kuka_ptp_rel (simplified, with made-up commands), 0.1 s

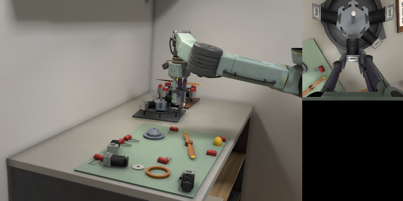R joints -36 99 83 101 79 95 -47, 710 -130 91, 0 0 -100, -32 -95 0, 31. Torso joints 621. Base. Camera 260 1296 442, 36 -90 -24, -92 -38 5

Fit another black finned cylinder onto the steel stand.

PTP_REL {A1 -0.17, A2 -0.02, A3 0.15, A4 0.80, A5 0.65, A6 -0.50, A7 -0.55}
GRIP(18.9)
